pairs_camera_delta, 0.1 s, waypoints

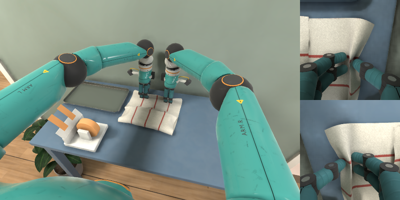R 92 -7 761, -1 74 68, -29 65 -70, 10, tips 0 -16 146, 12 10 147, -12 12 147. L -20 -29 784, 0 74 67, 29 -64 71, 8, tips 0 13 146, 12 -14 146, -12 -11 147. Base. Camera 539, 0 -72 -69

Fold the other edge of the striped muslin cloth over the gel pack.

R: position x=-1 y=+3 z=+0 rotation rx=-0.2 ry=+0.0 rz=+0.1 grip=-7 thumb thumb_x=+0 thumb_y=+4 thumb_z=+0 index index_x=+0 index_y=-4 index_z=+0 middle middle_x=+0 middle_y=-4 middle_z=+0 | L: position x=+0 y=+3 z=+0 rotation rx=-0.4 ry=-0.4 rz=-0.3 grip=-7 thumb thumb_x=+0 thumb_y=-4 thumb_z=+0 index index_x=+0 index_y=+3 index_z=+0 middle middle_x=+0 middle_y=+4 middle_z=+0 | base forward=-1 left=+0 turn_left=+0.0
